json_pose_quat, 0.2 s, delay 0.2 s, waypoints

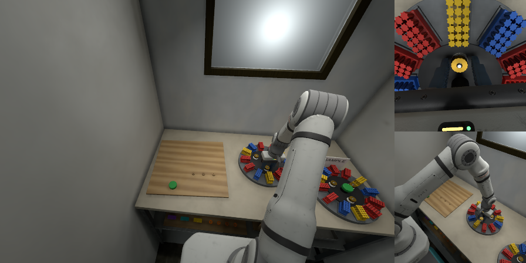R 565 -192 51, 0 0 -100, -9 100 0, 36. Base. Camera 7 159 807, 73 7 -67, 10 -99 0
{"arm": {"position": [0.565, -0.192, 0.051], "rotation": [0.001, -0.043, 0.999, 0.000], "gripper": 0.036}, "base": [0.000, 0.000, 0.000]}

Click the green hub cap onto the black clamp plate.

{"arm": {"position": [0.565, -0.193, 0.060], "rotation": [0.000, -0.043, 0.999, 0.000]}, "base": [-0.001, 0.000, 0.001]}
